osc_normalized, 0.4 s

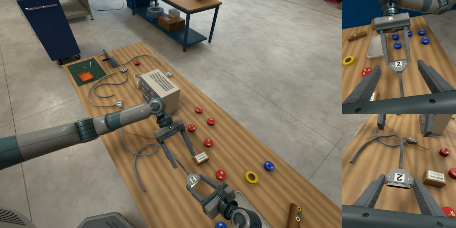R 567 -301 118, 27 74 -62, 94 -35 0, 69. L 594 -212 203, -29 -77 -57, -93 36 0, 90. Camera 300 -311 878, 54 33 -77, 56 -83 4

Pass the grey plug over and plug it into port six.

[0.000, 0.000, 0.000, 0.000, 0.000, 0.000, 0.07, -0.019, -0.072, -0.138, 0.000, 0.000, 0.000, -0.41]
